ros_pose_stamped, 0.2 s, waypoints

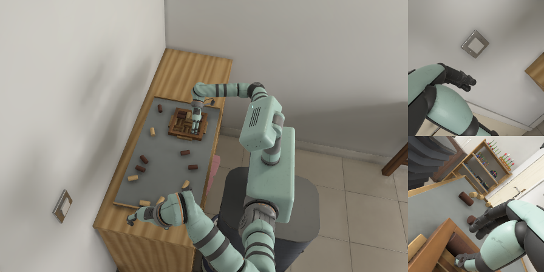R 386 -333 48, 1 37 -93, -2 93 37, 35, tips 13 17 105, 18 64 106, 3 64 105. L 404 353 455, 0 0 -100, -100 0 0, 81, tips 13 10 103, 18 -89 104, 3 -90 105. Base. Camera 242 696 1367, 6 -60 -80, -98 -18 7
right_pose: {position: {x: 0.3857, y: -0.3330, z: 0.0478}, orientation: {x: -0.010, y: 0.982, z: 0.190, w: 0.007}}
right_gripper: {position: 0.0348}
right_thumb: {thumb_x: 0.0132, thumb_y: 0.0168, thumb_z: 0.1048}
right_index: {index_x: 0.0177, index_y: 0.0642, index_z: 0.1055}
right_middle: {middle_x: 0.0033, middle_y: 0.0641, middle_z: 0.1053}
left_pose: {position: {x: 0.4039, y: 0.3530, z: 0.4550}, orientation: {x: -0.707, y: 0.708, z: 0.001, w: 0.001}}
left_gripper: {position: 0.0806}
left_thumb: {thumb_x: 0.0127, thumb_y: 0.0104, thumb_z: 0.1033}
left_index: {index_x: 0.0178, index_y: -0.0891, index_z: 0.1043}
left_middle: {middle_x: 0.0034, middle_y: -0.0895, middle_z: 0.1052}
base: {forward: 0.0000, left: 0.0000, turn_left: 0.000}

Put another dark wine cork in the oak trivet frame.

right_pose: {position: {x: 0.3877, y: -0.3209, z: 0.0672}, orientation: {x: -0.031, y: 0.984, z: 0.173, w: 0.000}}
right_gripper: {position: 0.0394}
right_thumb: {thumb_x: 0.0133, thumb_y: 0.0136, thumb_z: 0.1047}
right_index: {index_x: 0.0177, index_y: 0.0650, index_z: 0.1055}
right_middle: {middle_x: 0.0033, middle_y: 0.0652, middle_z: 0.1053}
left_pose: {position: {x: 0.4036, y: 0.3529, z: 0.4550}, orientation: {x: -0.707, y: 0.708, z: 0.000, w: 0.000}}
